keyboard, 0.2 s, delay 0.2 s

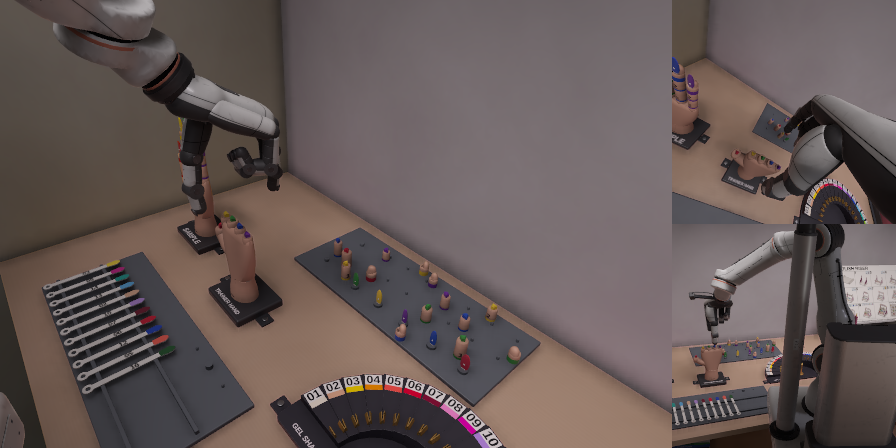R -144 326 603, 0 100 1, 81 -1 59, 71, tips 21 1 177, 21 125 178, 9 62 105, -14 57 94, -30 55 85. Base. Camera 548, 1 54 84, 100 -2 0

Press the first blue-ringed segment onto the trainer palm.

> d9 f3 w5 e1 x24 thumb 0 6 0 index 0 -8 0
